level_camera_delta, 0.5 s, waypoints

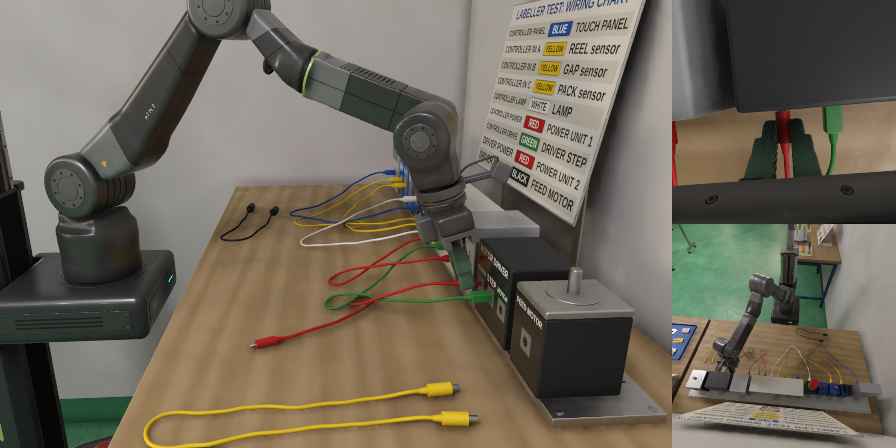R 188 320 742, 30 95 2, 6 0 -100, 11. Base. Camera 1242, 0 30 95, 100 1 0

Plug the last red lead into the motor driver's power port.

R512499500500500499489 B500500500
